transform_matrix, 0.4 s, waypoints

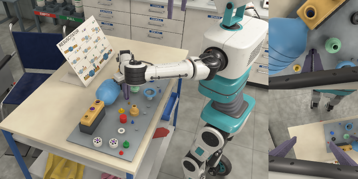R 426 -111 383, 0 0 -100, 0 100 0, 128. L 446 312 33, 0 0 -100, -24 -97 0, 5. Base. Camera -293 1119 984, 50 -59 -64, -77 -64 -1
right matrix: -1.000 0.001 0.001 0.426 0.001 1.000 0.001 -0.111 -0.001 0.001 -1.000 0.383; gripper: 0.128
left matrix: 0.971 -0.240 -0.004 0.446 -0.240 -0.971 -0.002 0.312 -0.003 0.003 -1.000 0.033; gripper: 0.005
base: 0.000 0.000 0.000

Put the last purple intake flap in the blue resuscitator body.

right matrix: -1.000 0.001 0.002 0.426 0.001 1.000 0.001 -0.111 -0.002 0.001 -1.000 0.383
left matrix: 0.986 -0.165 0.002 0.450 -0.165 -0.986 0.000 0.335 0.002 0.000 -1.000 0.134; gripper: 0.006
